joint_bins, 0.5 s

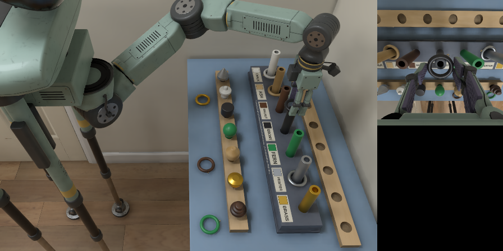R joints -43 112 85 76 69 99 -35, 800 25 183, 0 0 -100, 0 -100 0, 54. Torso joints 619. Base. Camera 475 -631 901, 1 62 -78, 100 -1 0

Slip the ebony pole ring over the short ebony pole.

123 112 140 147 140 108 121 95 128 128 128 128
